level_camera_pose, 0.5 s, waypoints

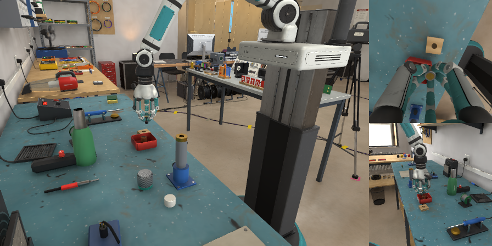R -159 363 960, -1 100 0, 98 1 -21, 19, tips 0 -18 147, 17 -6 146, 10 14 147, -10 14 147, -17 -6 147. Camera 468, 1 37 93, 100 -2 0
R460591490499600500598501479019t500500500i500500500m500500500r500500500l500500500

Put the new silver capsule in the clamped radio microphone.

R481573449500600500598500479005t500512494i485505491m489486490r511485490l516506491
